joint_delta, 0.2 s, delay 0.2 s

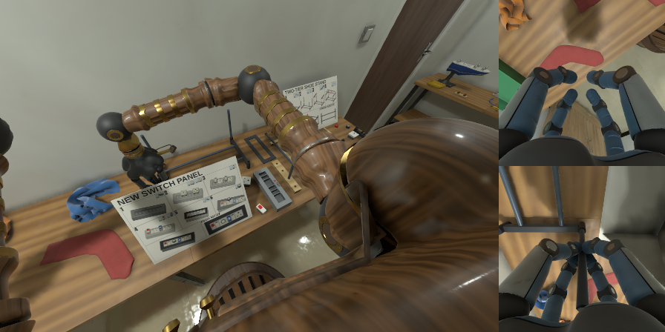R joints 16 93 -97 99 92 -83 -49, 616 81 954, -1 0 -100, -67 75 1, 6, tips 0 -13 178, 13 0 178, 0 13 178, -12 0 178. L joints -4 100 79 100 -102 -99 -8, 512 662 1148, 0 0 -100, 0 -100 0, 30, tips 0 25 179, 25 0 179, 0 -25 179, -25 0 179. Torso joints 297. Base. Head -32 51. Camera 103 -38 1535, 53 -33 -78, -53 -85 0

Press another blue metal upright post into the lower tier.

R500501502499501498499494t500523484i465500474m500466474r534501474 L500500500500500500500499t500499499i500500500m500500500r500500500 B500500500
